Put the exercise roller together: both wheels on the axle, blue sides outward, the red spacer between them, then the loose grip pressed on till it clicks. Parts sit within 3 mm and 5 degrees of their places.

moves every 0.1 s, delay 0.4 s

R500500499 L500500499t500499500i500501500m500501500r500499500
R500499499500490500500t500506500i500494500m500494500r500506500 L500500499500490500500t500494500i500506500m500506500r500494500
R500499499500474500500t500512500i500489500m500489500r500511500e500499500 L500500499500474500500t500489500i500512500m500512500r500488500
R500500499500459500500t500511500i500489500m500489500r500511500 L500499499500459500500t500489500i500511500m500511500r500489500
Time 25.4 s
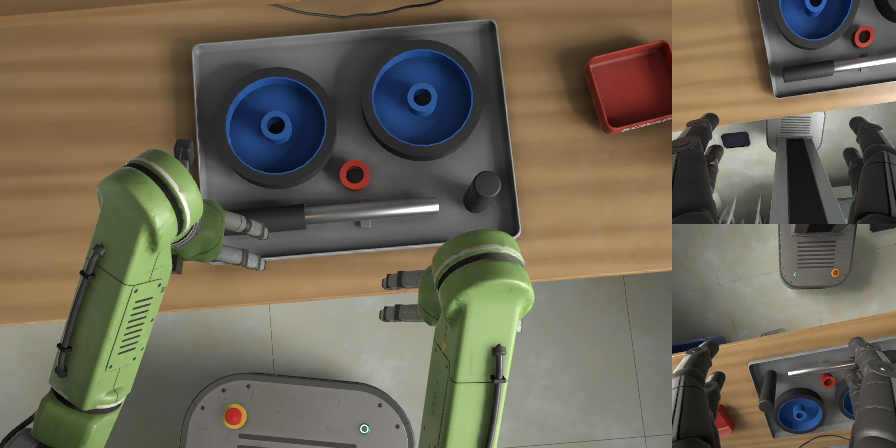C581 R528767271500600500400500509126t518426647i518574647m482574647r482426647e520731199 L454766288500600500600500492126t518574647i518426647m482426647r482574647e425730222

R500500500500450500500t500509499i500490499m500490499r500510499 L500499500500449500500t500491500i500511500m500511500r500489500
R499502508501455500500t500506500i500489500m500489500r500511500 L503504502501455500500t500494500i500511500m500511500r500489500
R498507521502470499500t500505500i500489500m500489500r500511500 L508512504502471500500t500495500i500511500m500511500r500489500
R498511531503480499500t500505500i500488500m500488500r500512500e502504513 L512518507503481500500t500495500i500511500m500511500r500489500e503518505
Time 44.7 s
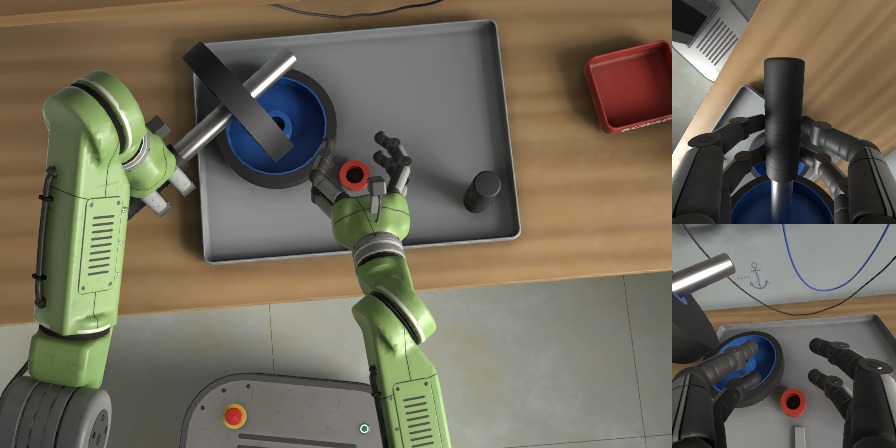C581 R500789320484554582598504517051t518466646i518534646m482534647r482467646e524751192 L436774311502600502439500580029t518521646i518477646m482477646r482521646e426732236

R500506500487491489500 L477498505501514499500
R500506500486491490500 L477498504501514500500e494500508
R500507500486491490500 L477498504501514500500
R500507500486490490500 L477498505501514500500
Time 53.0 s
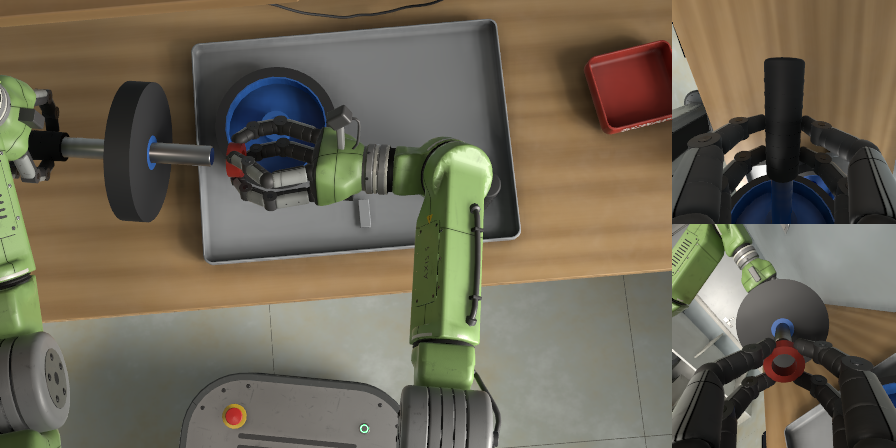C581 R465771315401509509512551585016t520485645i518517646m482516645r482484645e523745235 L402774320501600500508500600029t518521646i518477646m482477646r482521646e417727246

R494500499i503453465m503455467r504545468
R494499500i503453465m504455467r504545468
Ri504453465m504455467r504545468
Ri504453465m504455467r504545469 L501498499500500498500
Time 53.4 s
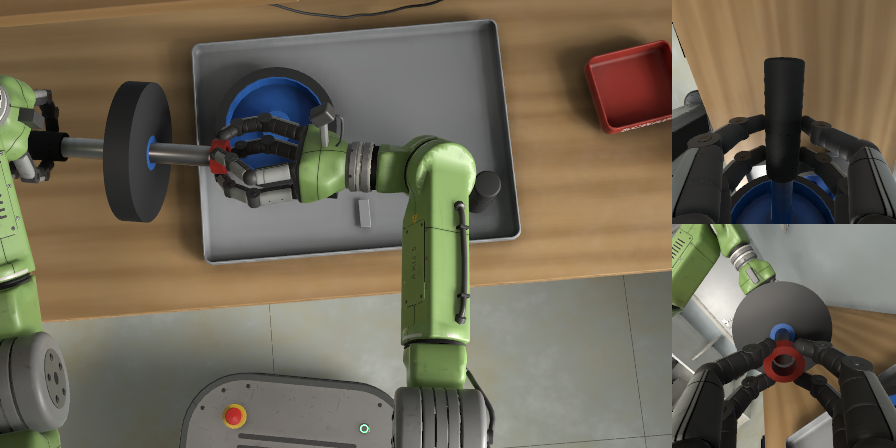C581 R461771315401509509512551585016t520485645i518517646m482516645r482484645e522745235 L402774320501600500508500600029t518521646i518477646m482477646r482521645e417727246

Ri504453465m504455467r504545469
Ri504453465m504455467r504545469
Rt496532481i504453465m504455467r504545469
Ri504453465m504455467r504545469
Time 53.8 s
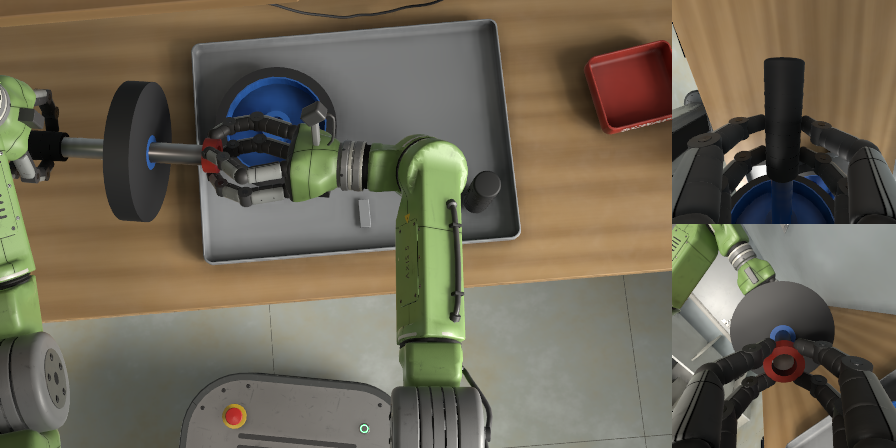C581 R459771315401509509512551585016t520485645i518517645m482516645r482484645e521745235 L402774320502600499508500600029t518521646i518477646m482477646r482521645e417727246

R494500499i504453465m504455467r504545469
R482501500i504453465m504454467r504545469
R474502500i504453465m504454467r504545469
R473502500i504453465m504455467r504545469
R480501500i504453465m504454467r504545469
Ri504453465m504454467r504545469
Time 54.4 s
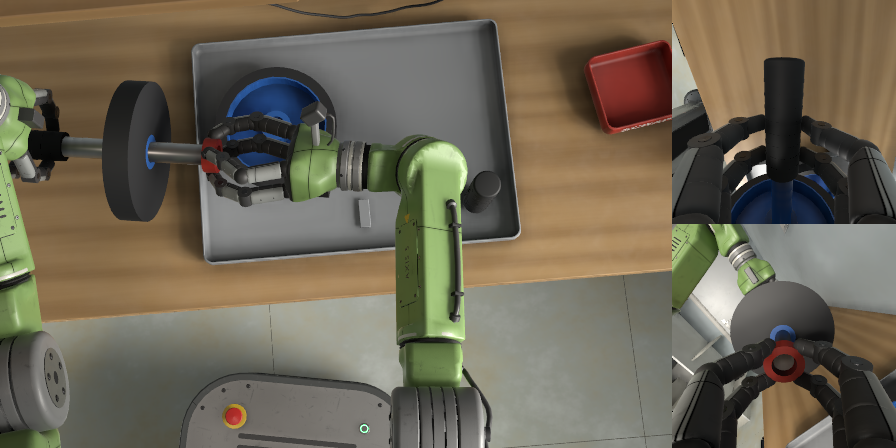C581 R457771315401509509512551585016t520485645i518517645m482516645r482484645e521745235 L402774320502600499508500600029t518521646i518477646m482477646r482521645e417727246

Ri504453465m504454467r505545469
Ri504453465m505454467r505545469
R501499498i504453465m505454467r505545469
R501499499t498517492i503472486m503473487r503526488
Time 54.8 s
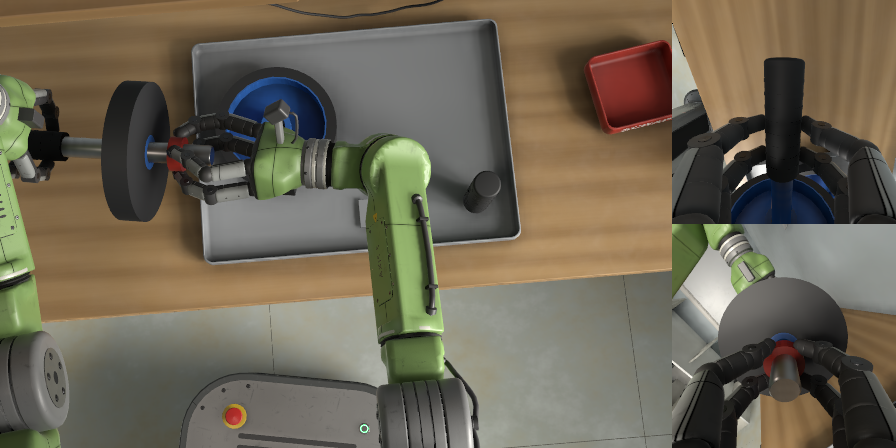C581 R447772316401509509512551585016t520485645i518517645m482516645r482484645e518745237 L402774320502600499508500600029t518521646i518477646m482477646r482521645e417727246

R501499499t500499500i500499500m500499500r500501500
R502499499i500501500m500501500r500499500
Rt500499500i500501500m500501500r500499500
Ri500501500m500501500r500499500
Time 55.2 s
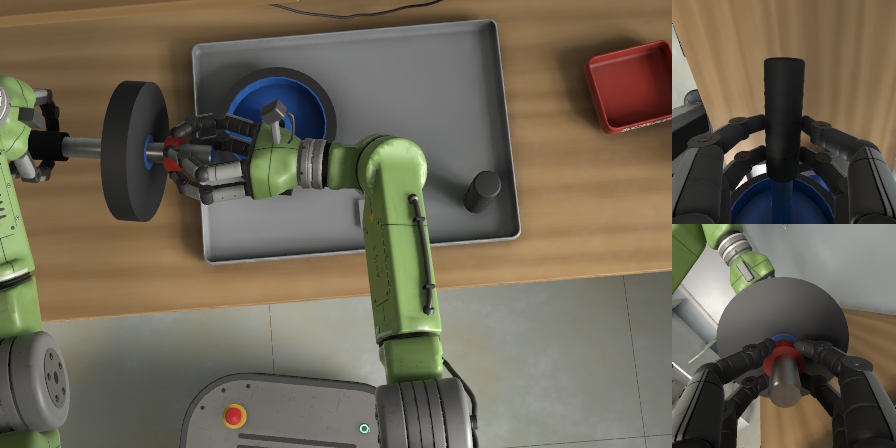C581 R447772316401509509512551585016t520485645i518517646m482516645r482484645e518745236 L402774320502600499508500600029t518521646i518477646m482477646r482521645e417727246

Rt499498500i500502500m500502500r500498500
Rt499491500i500509500m500510500r500491500
Rt498482501i500516500m500517500r500483500
R507499498
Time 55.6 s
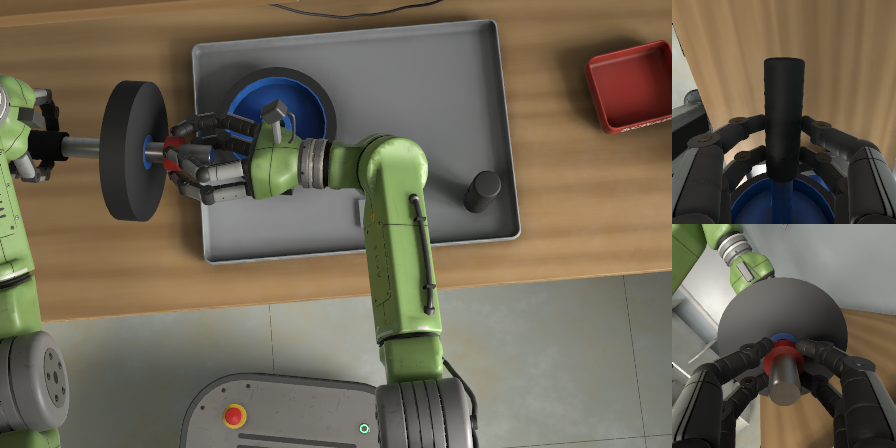C581 R448772316401509509513551585021t520482646i518520646m482519646r482481646e518745236 L402774320502600499508500600029t518521646i518477646m482477646r482521645e417727246

R518498497t499493500i500507500m500507500r500493500
R533497498501499499500i500501500
R546497499502498496500t500501500
R544501502503496492500 Lt501466484
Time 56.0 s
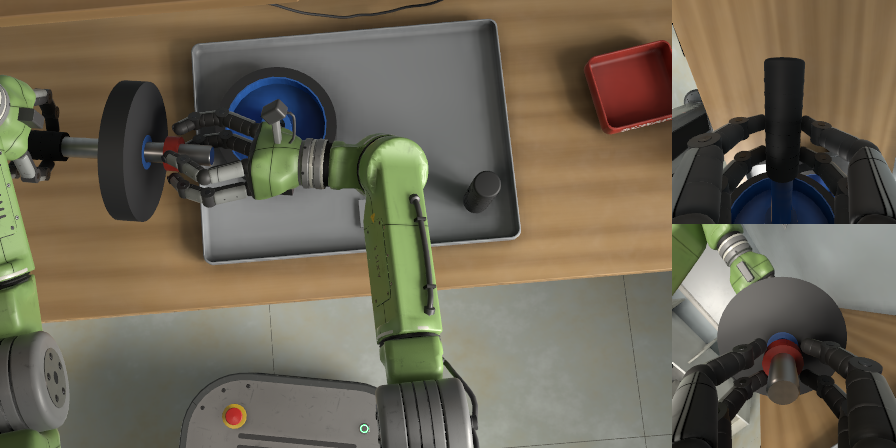C581 R448772316401509509512551585046t519469646i518531646m482531646r482469646e519745236 L402774320502600499508500600029t518521646i518477646m482477646r482521645e417727246

R528506507504493487500
R514509511506491484500 L500498499
R506510512507491483500
R503511511506492483500
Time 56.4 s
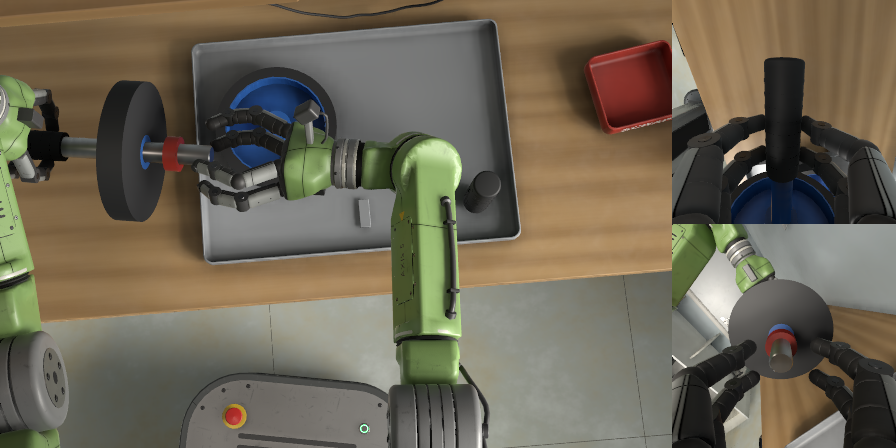C581 R465772316401515507513548587052t518465646i518534646m482534646r482466646e523744237 L402774320502600500508500600029t518521646i518477646m482477646r482521645e417727246

R502511511506492483500
R503511511507492483500
R504510511507492483500
R503511511506492483500
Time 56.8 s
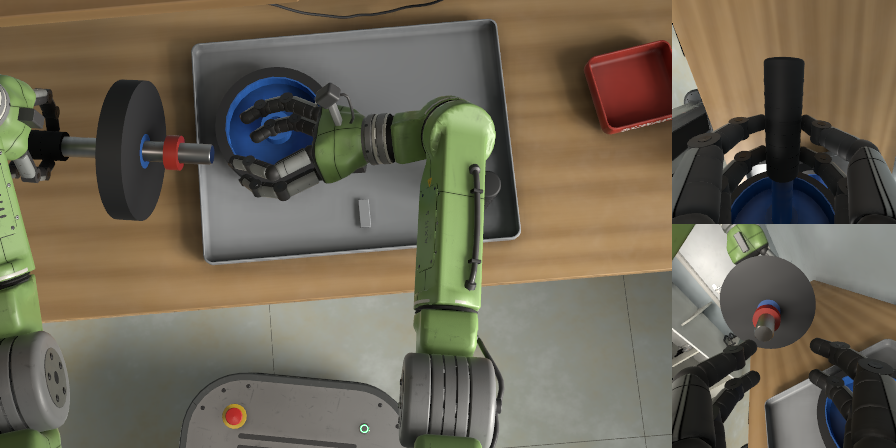C581 R469777320406534498512539591052t518466646i518534646m482534646r482466646e523740246 L402774320502600499508500600029t519521646i518477646m482477646r482521645e417727246

R503511511507492483500
R502511510507491483500
R502511509507491483500
R501511508507492483500
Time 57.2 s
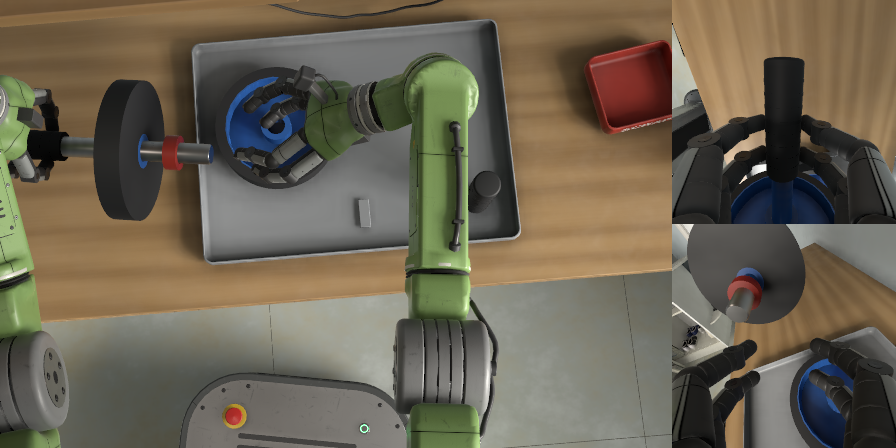C581 R470783326420559491508527596052t518466646i518534646m482534646r482466646e521736255 L402774320502600500508500600029t519521646i518477646m482477646r482521645e417727246

R501511506507492483500
R501511505507492483500
R501512505507492483500
R501513504506492483500
